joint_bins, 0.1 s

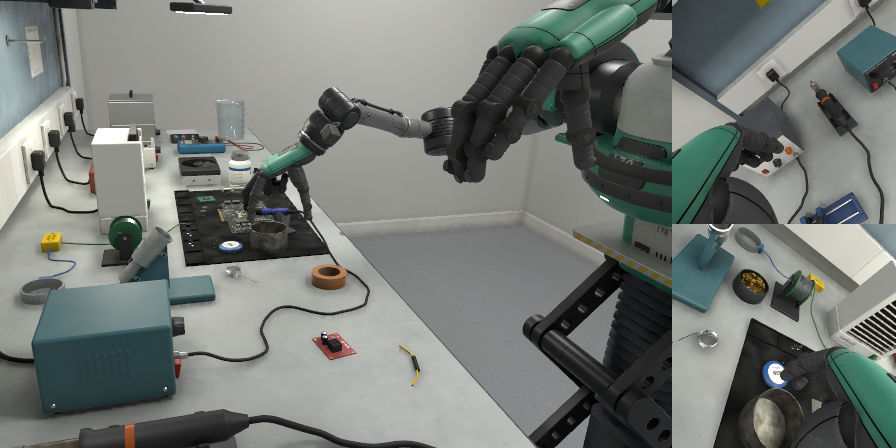R joints 48 57 -35 103 41 -78 44, 571 -333 929, 0 -1 -100, 97 -25 0, 90, tips 15 -6 124, 24 99 125, 6 99 125, -10 41 63, -21 39 57. L joints 102 64 -61 108 77 -93 40, 506 270 1172, 0 0 -100, -100 0 0, 96, tips 15 12 123, 21 -106 124, 4 -106 125, -13 -107 122, -28 -104 102. Torso joints 248. Camera 784 639 1268, -30 -89 -34, -95 30 4

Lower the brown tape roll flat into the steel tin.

126 129 124 142 125 123 139 239 128 128 128 128 128 128 128 128 128 128 128 128 128 128 128 128 128 128 128 128 128 128 255 128 128 128 128 128 128 128 128 128 128 128 128 128 128 128 129
